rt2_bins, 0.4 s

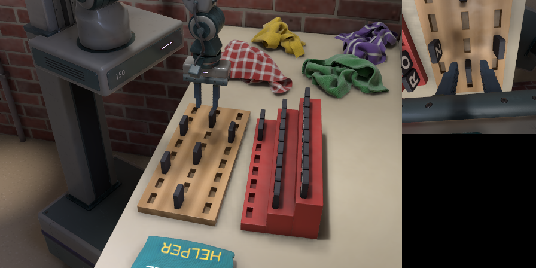R 410 -3 119, -2 -1 -100, -93 -38 2, 33. Base. Camera 1021 -840 821, -48 63 -61, 81 59 -3

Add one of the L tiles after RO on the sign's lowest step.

0 92 111 108 126 131 124 178 128 128 128
